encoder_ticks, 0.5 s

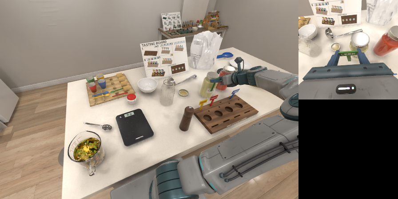R joints 107 44 57 91 19 38 -80, 419 -517 191, 80 0 -60, 0 -100 0, 55. Torso joints 537. Base. Head -24 44. Camera -2 116 642, 66 -29 -69, -41 -91 0
3269,2551,2698,3083,2268,2480,1134,55,537,0,0,2048,1775,2548

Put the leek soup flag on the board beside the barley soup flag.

3291,2654,2657,3003,2230,2528,1067,45,537,0,0,2048,1776,2548
